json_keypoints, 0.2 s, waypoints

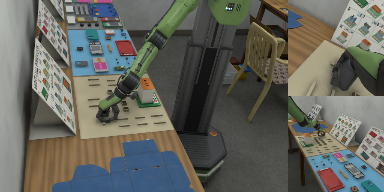R 506 -560 1, 16 4 -99, 22 -97 0, 4, tips 18 32 106, 18 60 108, 7 43 70, -10 40 62. Base. Camera 1548 -479 922, -81 6 -59, 0 99 10
{"arm": {"points": [486.7, -564.0, 119.3, 503.8, -547.7, 1.0, 509.2, -571.6, 1.0], "thumb": [17.9, 32.2, 106.5], "index": [18.1, 60.0, 108.0], "middle": [6.5, 43.5, 70.4], "ring": [-9.9, 40.2, 62.1]}, "base": [0.0, 0.0, 0.000]}

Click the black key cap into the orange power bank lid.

{"arm": {"points": [486.0, -563.6, 128.8, 504.2, -550.7, 10.4, 508.5, -570.2, 10.7], "thumb": [18.0, 39.0, 103.2], "index": [19.1, 53.0, 104.8], "middle": [6.5, 43.5, 67.4], "ring": [-9.9, 40.2, 59.4]}}
